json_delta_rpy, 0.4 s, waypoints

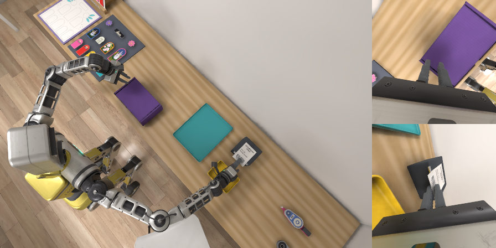R 570 -656 83, 91 -14 -39, 38 -6 92, 7. L 538 98 155, 29 -30 -91, -93 -31 -19, 20. Base. Camera 343 -481 1130, 20 16 -97, 62 -78 0

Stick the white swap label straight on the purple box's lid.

{"right": {"position": {"x": 0.6, "y": -0.8, "z": 7.0}, "rotation": {"roll": 0.1, "pitch": 0.1, "yaw": -0.1}, "grip": 0.08}, "left": {"position": {"x": -0.2, "y": -0.4, "z": 0.2}}, "base": {"forward": 0.1, "left": 0.0, "turn_left": 0.0}}
